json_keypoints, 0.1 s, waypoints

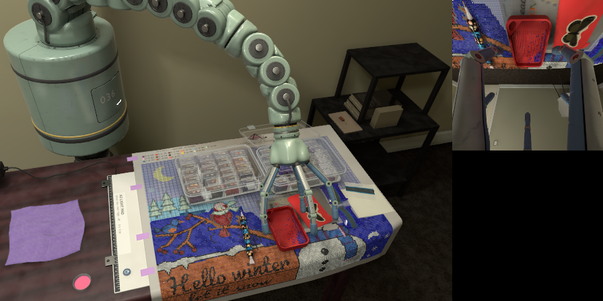R 771 -132 833, 40 -46 -79, 87 -10 49, 167, tips 0 -89 191, 85 -28 191, 53 73 191, -53 73 192, -85 -28 192. Camera 833 -714 1544, -30 68 -67, 90 43 4
{"arm": {"points": [722.9, -75.8, 927.8, 689.7, -122.5, 786.9, 851.4, -140.5, 878.7], "thumb": [0.0, -89.3, 191.5], "index": [85.1, -27.7, 191.4], "middle": [52.8, 72.6, 191.4], "ring": [-52.8, 72.7, 191.7], "little": [-85.0, -27.6, 191.7]}}

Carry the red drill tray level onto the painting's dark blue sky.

{"arm": {"points": [733.1, -86.8, 901.0, 701.8, -133.2, 759.5, 863.0, -150.0, 853.2], "thumb": [0.0, -89.2, 191.5], "index": [85.3, -28.2, 191.4], "middle": [53.1, 72.8, 191.3], "ring": [-53.1, 72.8, 191.6], "little": [-85.2, -28.1, 191.6]}}
